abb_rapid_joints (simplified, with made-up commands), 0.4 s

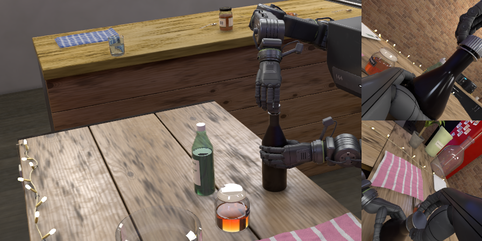R joints 111 -6 -95 61 105 -59 11, 537 190 249, 0 -1 -100, 55 84 -1, 26, tips 13 21 104, 18 60 105, 3 59 105, -10 54 102, -24 56 92. L joints 9 47 -14 115 63 -20 73, 545 182 127, 34 -93 -11, -94 -34 -1, 60, tips 14 4 105, 18 -69 105, 5 -69 106, -9 -71 103, -22 -73 92. Torso joints 797. Camera 1202 1272 761, -32 -86 -39, -92 37 -7
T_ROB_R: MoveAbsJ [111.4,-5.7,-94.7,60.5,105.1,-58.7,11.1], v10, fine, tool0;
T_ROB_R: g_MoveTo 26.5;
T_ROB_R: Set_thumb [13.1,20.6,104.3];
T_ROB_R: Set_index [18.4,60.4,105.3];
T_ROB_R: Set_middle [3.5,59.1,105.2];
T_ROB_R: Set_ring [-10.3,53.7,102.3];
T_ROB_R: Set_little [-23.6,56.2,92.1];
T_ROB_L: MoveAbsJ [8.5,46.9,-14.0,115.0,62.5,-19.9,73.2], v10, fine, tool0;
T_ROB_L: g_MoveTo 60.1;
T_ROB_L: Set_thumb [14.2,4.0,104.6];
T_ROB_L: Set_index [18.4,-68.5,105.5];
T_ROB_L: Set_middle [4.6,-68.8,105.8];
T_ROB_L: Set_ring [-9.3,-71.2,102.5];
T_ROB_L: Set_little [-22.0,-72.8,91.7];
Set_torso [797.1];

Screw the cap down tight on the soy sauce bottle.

T_ROB_R: MoveAbsJ [115.6,-12.7,-97.3,61.6,84.9,-73.3,64.5], v80, fine, tool0;
T_ROB_R: g_MoveTo 11.8;
T_ROB_R: Set_thumb [13.7,32.0,101.4];
T_ROB_R: Set_index [17.9,52.2,103.5];
T_ROB_R: Set_middle [3.6,55.5,104.3];
T_ROB_R: Set_ring [-10.3,54.5,102.4];
T_ROB_R: Set_little [-23.6,56.0,92.0];
T_ROB_L: MoveAbsJ [8.5,46.8,-14.4,114.5,63.0,-19.6,72.9], v10, fine, tool0;
T_ROB_L: g_MoveTo 45.2;
T_ROB_L: Set_thumb [8.5,-31.2,104.7];
T_ROB_L: Set_index [17.2,-47.5,102.3];
T_ROB_L: Set_middle [4.1,-56.7,102.8];
T_ROB_L: Set_ring [-9.4,-66.0,102.2];
T_ROB_L: Set_little [-22.2,-67.0,92.7];
